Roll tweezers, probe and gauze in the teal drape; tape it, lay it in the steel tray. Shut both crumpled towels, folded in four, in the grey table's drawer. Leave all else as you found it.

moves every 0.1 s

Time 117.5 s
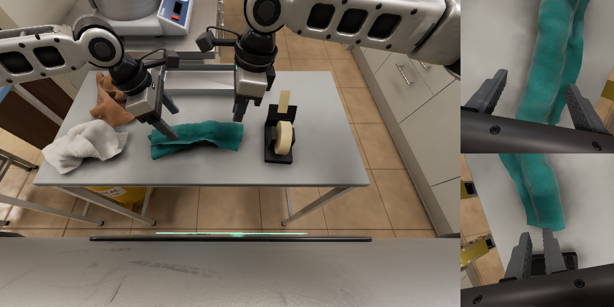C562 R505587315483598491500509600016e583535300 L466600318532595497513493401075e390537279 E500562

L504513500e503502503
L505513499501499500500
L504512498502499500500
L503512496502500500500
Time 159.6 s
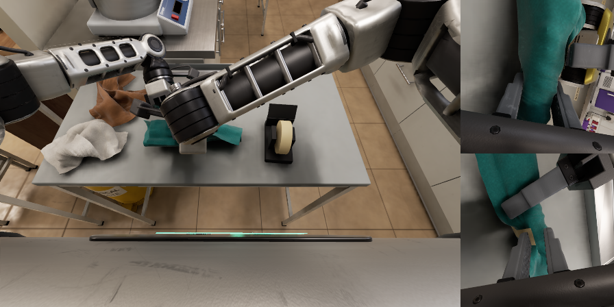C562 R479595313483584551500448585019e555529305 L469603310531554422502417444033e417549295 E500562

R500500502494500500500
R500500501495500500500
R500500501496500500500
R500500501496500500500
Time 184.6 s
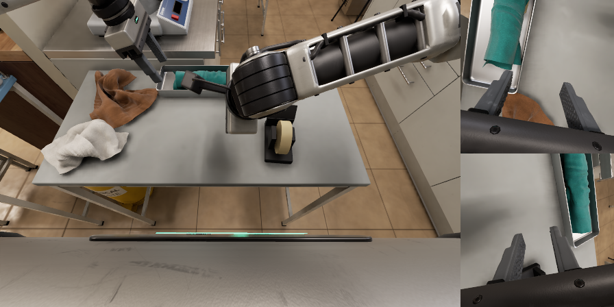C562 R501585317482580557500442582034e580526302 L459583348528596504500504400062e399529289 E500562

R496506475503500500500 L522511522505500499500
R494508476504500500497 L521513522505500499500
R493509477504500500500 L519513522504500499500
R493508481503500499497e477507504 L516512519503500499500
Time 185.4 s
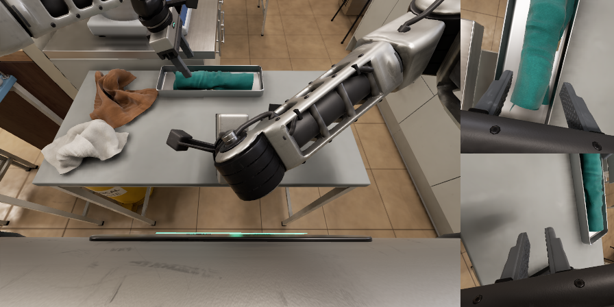C562 R497590301482575563500436577022e566533305 L472592363531594513500514401062e414535297 E500562

L500500501500500500500
R500500500500500500497 L500500501
hold
R500500500500500500497
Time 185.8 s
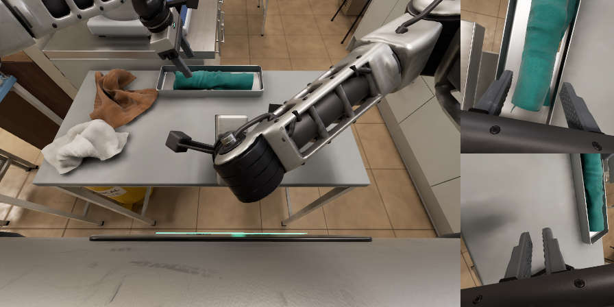C562 R496590301482575563500436577016e565533305 L472592364531594513500514401062e414535297 E500562

hold
R500500500500500500497
hold
R500500500500500500497
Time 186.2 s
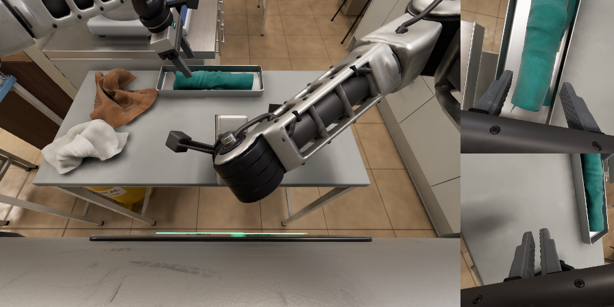C562 R496590301482575563500436577009e565533305 L473592364531594513500514401062e414535297 E500562

hold
R500500500500500500497
hold
L500501500
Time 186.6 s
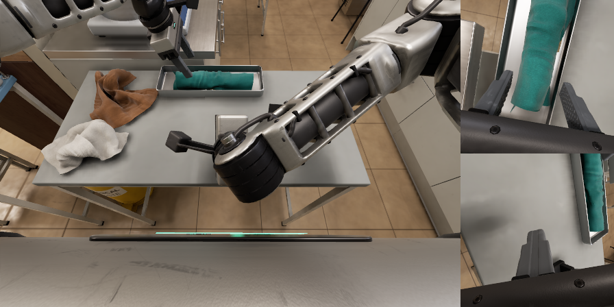C562 R496590301482575563500436577000e565533305 L472592364531594513500514401062e414535297 E500562

L501503501
L503506503499500500500
L504508504498500500500
L504509504498500500500
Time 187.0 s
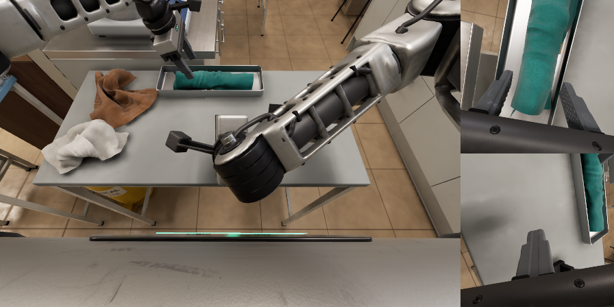C562 R496590301482575563500436577000e565533305 L473594365531594512500512401062e417536298 E500562

L504509503498500500500
L504510503497500500500
L505511503
L504511502498500500500
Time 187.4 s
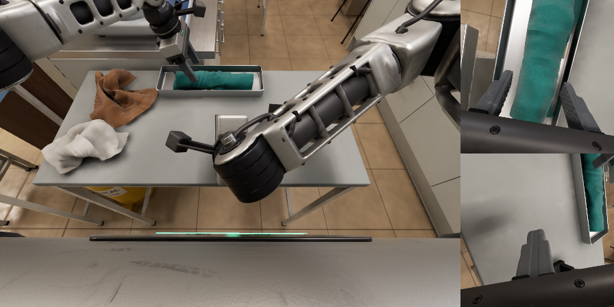C562 R496590301482575563500436577000e565533305 L475599366531595508500509400062e422538300 E500562

L504510501
L504510501
L504511501500500501500
L503511501
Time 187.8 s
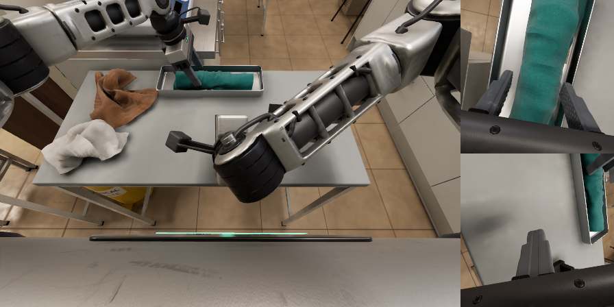C562 R496590301482575563500436577000e565533305 L477603367531595507500507400062e425541301 E500562

L504511501500500500500
L504511501e506502501
L503510501
L503508500
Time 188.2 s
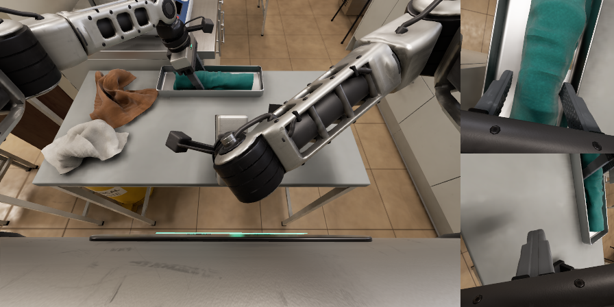C562 R496590301482575563500436577000e565533305 L479608367531595507500507400062e428542301 E500562

L502507499
L501505500
hold
hold
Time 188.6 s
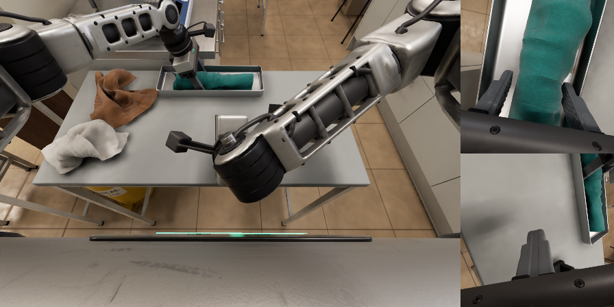C562 R496591301482575563500436577000e565533305 L479610367531595507500507400062e429543301 E500562

L500500500
hold
hold
L500500500500500500497
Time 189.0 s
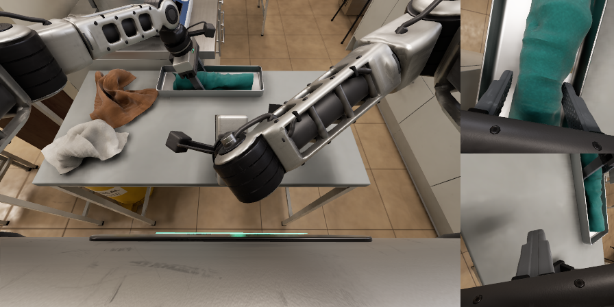C562 R496590301482575563500436577000e565533305 L479610367531595507500507400062e429543301 E500562

L500500500500500500497
L500500500500500500497
L500500500500500500497
L500500500500500500497
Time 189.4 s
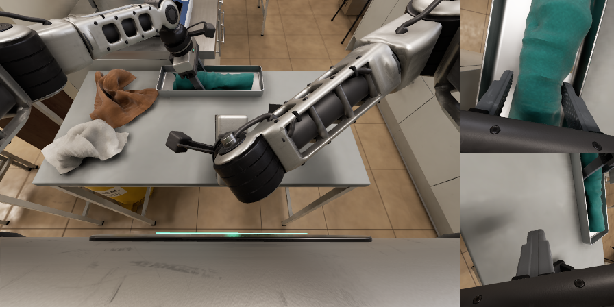C562 R496590301482575563500436577000e565533305 L479610367531595507500507400059e429543301 E500562

L500500500500500500497
hold
hold
L500500500500500500497
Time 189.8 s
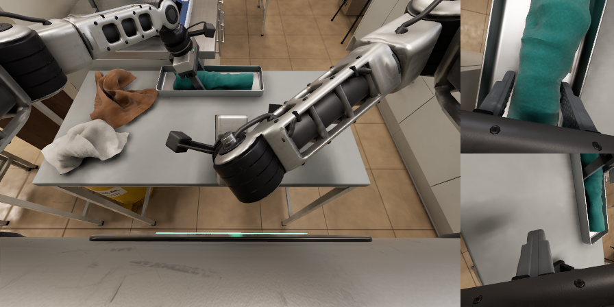C562 R496590301482575563500436577000e565533305 L479610367531595507500507400056e429543301 E500562

L500500500500500500497
L500500500500500500497
hold
L500500500500500500497
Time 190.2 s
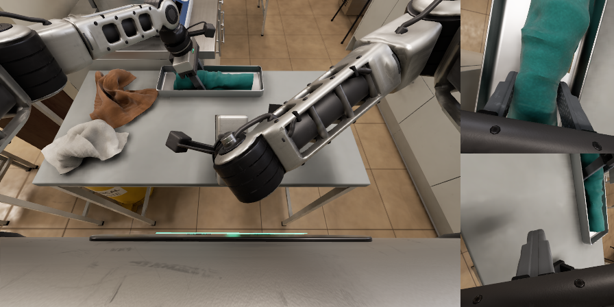C562 R496590301482575563500436577000e565533305 L479610367531595507500507400051e429543301 E500562

hold
L500500500500500500497
hold
L500500500500500500497
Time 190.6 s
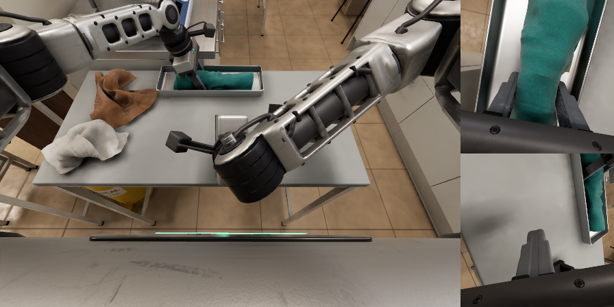C562 R496590301482575563500436577000e565533305 L479610367531595507500507400045e429543301 E500562

hold
hold
hold
L500500500500500500497
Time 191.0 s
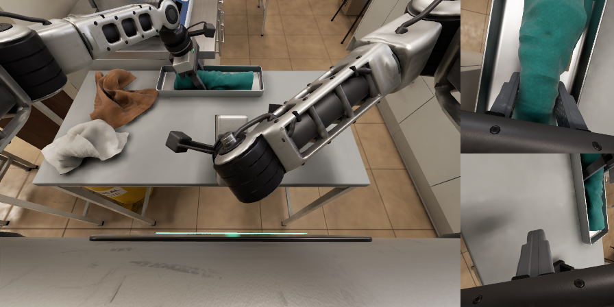C562 R496590301482575563500436577000e565533305 L479610367531595507500507400042e429543301 E500562

L500500500500500500497
L500500500500500500497
hold
L500500500500500500497
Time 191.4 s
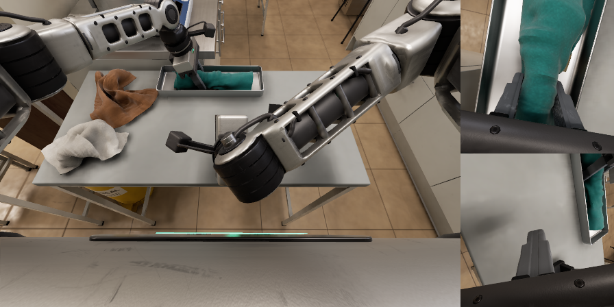C562 R496590301482575563500436577000e565533305 L479610367531595507500507400036e429543301 E500562

hold
L500501500500500500497
hold
L500501500500500500497
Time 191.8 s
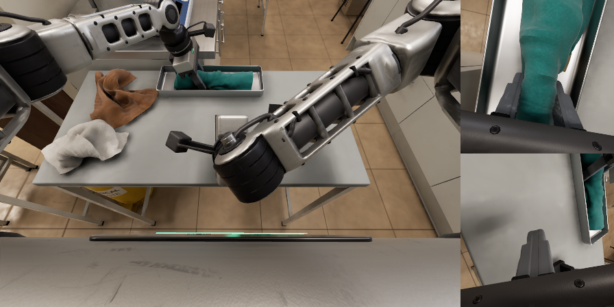C562 R496590301482575563500436577000e565533305 L479610367531595507500507400035e429543301 E500562

L500501500500500500497
L500500500500500500497
hold
L500501500499500500497
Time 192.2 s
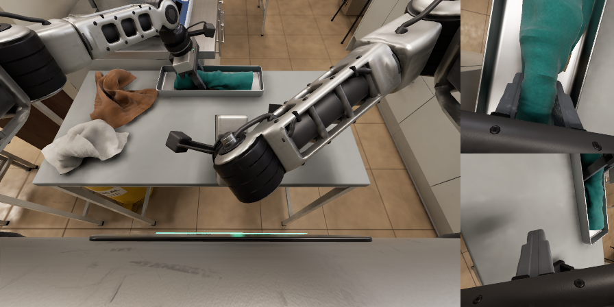C562 R496590301482575563500436577000e565533305 L479610367531595507500507400035e429543301 E500562

L500501500499500500497
hold
hold
L500499500
L500497500
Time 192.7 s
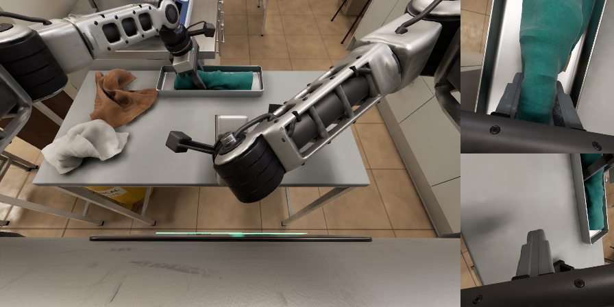C562 R496591301482575563500436577000e565533305 L479610367531595506500507400035e429543301 E500562

L500494501500500500497
L500492501500500500497
L500490500499500500497
L500488500499500500497
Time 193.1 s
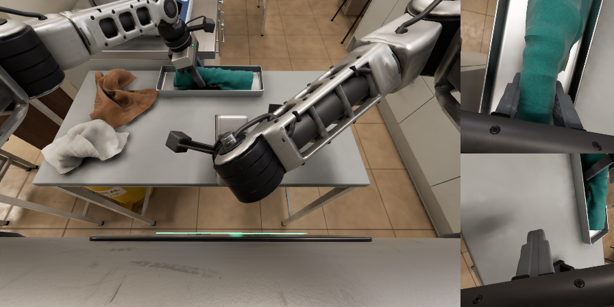C562 R496590301482575563500436577000e565533305 L479607367531595506500506400035e429542301 E500562

L500485500499500500497
L500483500499500500497
L499483499498500500497
L499484497496500500497
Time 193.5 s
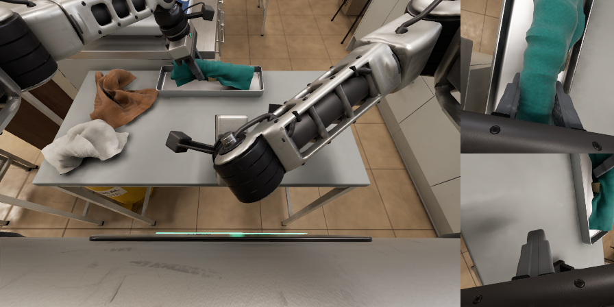C562 R496590301482575563500436577000e565533305 L479601367531595504500505400035e428539302 E500562

L498485491494500500497
L498487483492500500497
L496489478491500500497
L496491476490500500497e489495497
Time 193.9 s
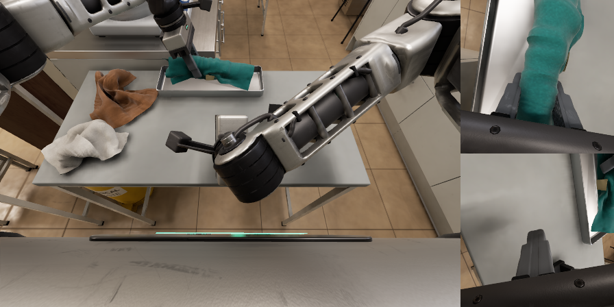C562 R496590301482575563500436577000e565533305 L478594360530595493500493400034e425536301 E500562

L497494477490500500497e491497497
L497498479490500500497e494498498
L497501479490500500497
L497501480490500500497
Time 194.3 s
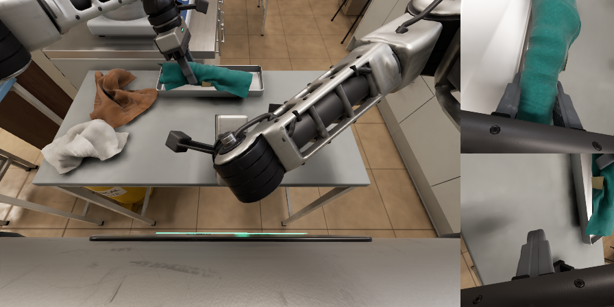C562 R496590301482575563500436577000e565533305 L477593350530593479501478402034e422535301 E500562

L497501480490500499497
L497502480490500499497
L496502481491500500497
L497502481491500500497
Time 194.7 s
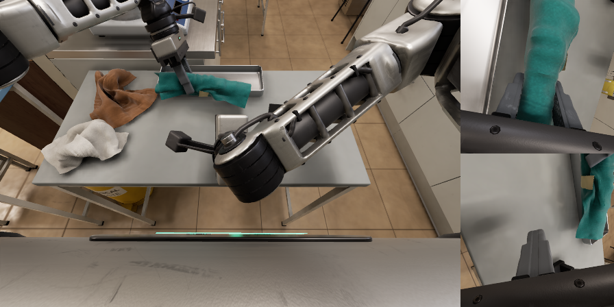C562 R496590301482575563500436577000e565533305 L475594342531589466501464407034e420537300 E500562

L497502481490500500497
L497502482490500500497
L497502483490501500497
L498502483490501500497
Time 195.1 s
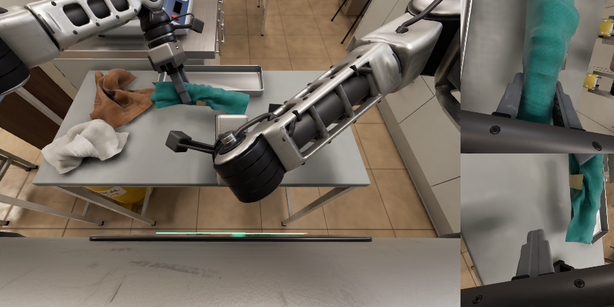C562 R496590301482575563500436577000e565533305 L474595333531583453500450413034e419540299 E500562

L498502484490500500497
L498502484490500500497
L497502484490500500500
L498503485491500500500
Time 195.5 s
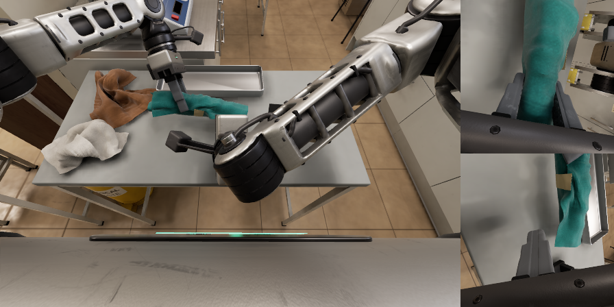C562 R496590301482575563500436577000e565533305 L473596326531574441500437422034e419543298 E500562

L498503486491500500500e500503499
L498503485490500500500
L498503486491500500500
L498504487491500500500
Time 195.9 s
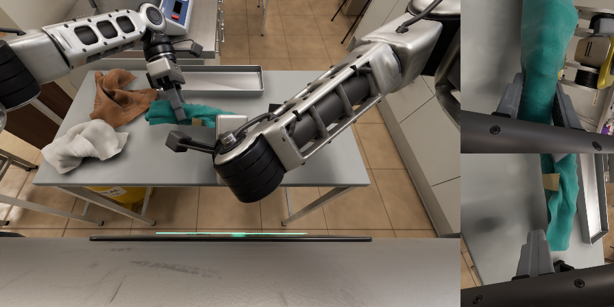C562 R496590301482575563500436577000e565533305 L472597320530565431500427431034e419545297 E500562

L498504489491500500500
L499503490492500500500
L499502492494500499500
L499502493495500500500
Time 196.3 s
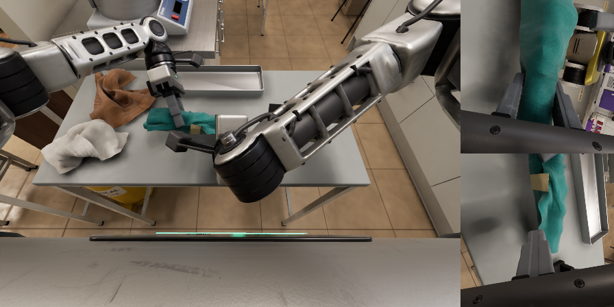C562 R496590301482575563500436577000e565533305 L471598315531557424500420441034e420548297 E500562

L500502495496500500500
L500502496497500500500
L500501497498500500500
L500500498498500500500
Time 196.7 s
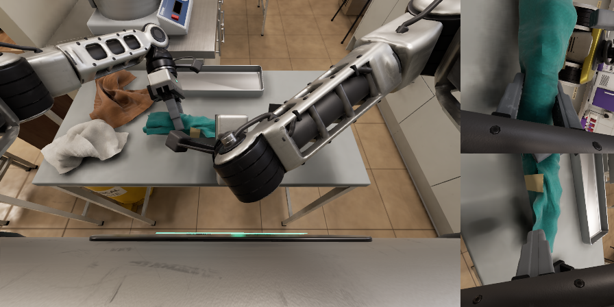C562 R496590301482575563500436577000e565533305 L471599313531553421500417445034e421550296 E500562

L500500499
hold
hold
R498501501501500500500
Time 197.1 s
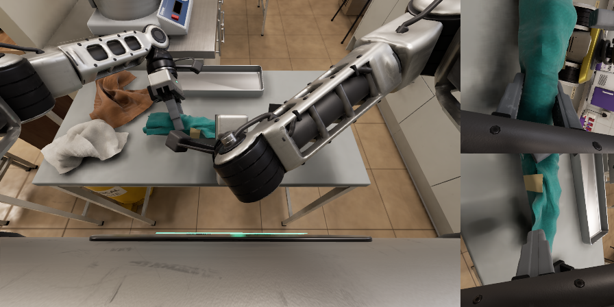C562 R496590301482575564500435576000e565533305 L471599313531552420500416446034e421550296 E500562

R496502501502500500500
R493503501504500500500
R490504502506500500500
R489505503507500499500
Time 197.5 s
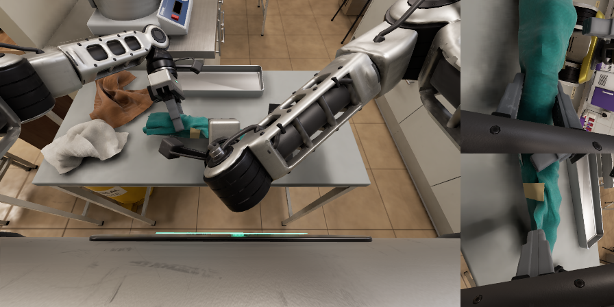C562 R493592302482571568500431573000e561535305 L471599313531552420500416446034e421550296 E500562

R488505502507500499500
R488505502508500500500
R488505502508500500500
R488505502507500500500
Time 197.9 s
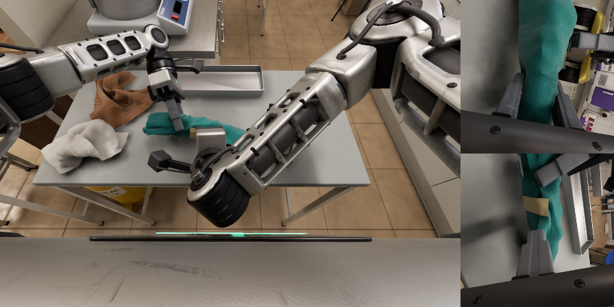C562 R487594303483562577500422563000e552538304 L471599313531552420500416446034e421550296 E500562

R488505502507500500500
R489505502507500500500
R490504502506499500500
R492503501505499500500
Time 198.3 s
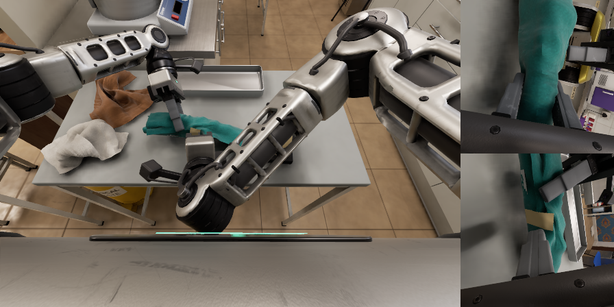C562 R483596304482554582499416555000e544541303 L471599313531552420500416446034e421550296 E500562

R495502501503500500500
hold
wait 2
L500500500500500500504
hold
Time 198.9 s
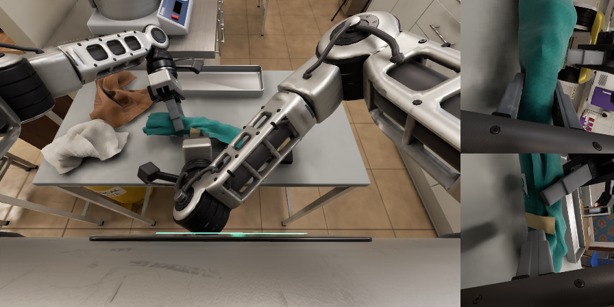C562 R482597304482553583500415553000e543542302 L471599313531552420501416446033e421550296 E500562

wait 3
R499499500
R499498501
R499497502499500500500
R499497503497500500500
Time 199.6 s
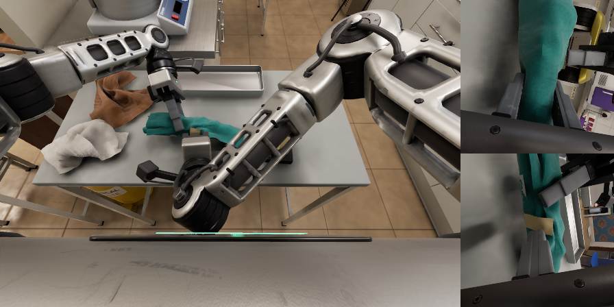C562 R482596305482553583500416554000e543541302 L471599313531552420501416446033e421550296 E500562

R499496504497500500500
R499496505497500500500
R498497505497500500500
R499498505497500500500e502493501
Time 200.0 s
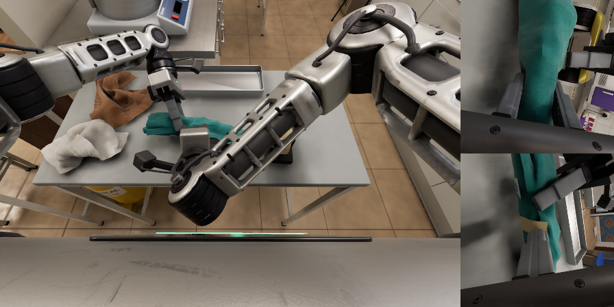C562 R481594306482557580500419558000e545539303 L471599313531552420501416446033e421550296 E500562

R499498505497500500500
R499499505497500500500
R499500506497500500500
R499500506496500500500
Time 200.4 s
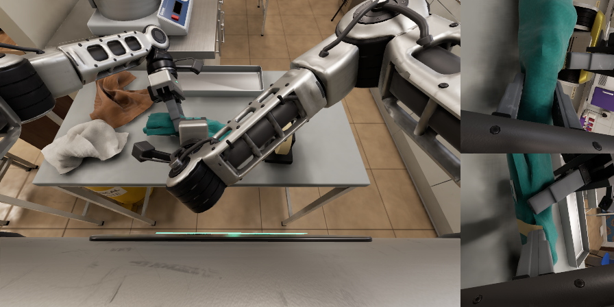C562 R480594309483561577500421562000e547537304 L471600313531552420501416446033e421550296 E500562

R499501505496500500500
R499501505496500501500
R499501503497500500500
R500500502498500500500
